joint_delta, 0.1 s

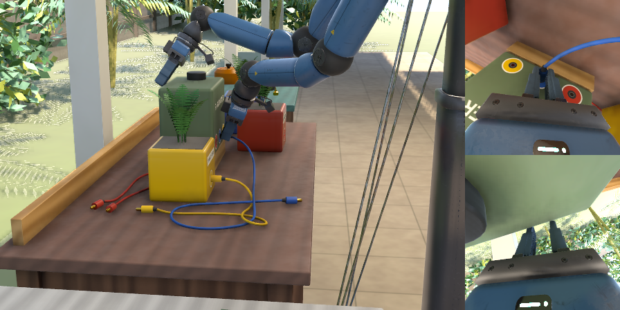R joints 8 26 82 22 -79 -11, 697 -220 1071, 53 30 -79, -15 95 26, 30. L joints -48 27 56 -4 -52 52, 504 -231 912, 38 -34 -86, 2 93 -36, 16. Torso joints 825. Base. Camera 283 1666 1361, 10 -96 -26, -99 -11 -1

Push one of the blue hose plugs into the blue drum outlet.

R500496487495486498499 L521490502526570487484 B500500500
